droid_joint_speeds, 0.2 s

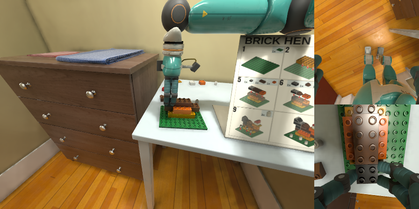R joints 36 76 -30 120 -104 89 95, 373 -334 68, 0 2 -100, -67 75 1, 25, tips 0 -21 144, 12 22 146, -12 21 146. L joints 109 60 -49 114 -61 111 -4, 348 134 389, 0 0 -100, 0 -100 0, 126, tips 0 75 145, 12 -74 147, -12 -74 147. Torso joints 465. Base. Head -46 32. Camera 169 -62 255, 59 -61 -53, -72 -70 0

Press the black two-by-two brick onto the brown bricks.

[0.00, 0.00, 0.00, 0.00, 0.00, 0.00, 0.00, 1.00, 0.000, -0.097, 0.051, 0.000, 0.083, 0.034, 0.000, 0.083, 0.036, 0.00, 0.00, 0.00, 0.00, 0.00, 0.00, 0.00, 0.00, 0.000, 0.000, 0.000, 0.000, 0.000, 0.000, 0.000, 0.000, 0.000, 0.000, 0.000, 0.000, 0.00, 0.00, 0.00]
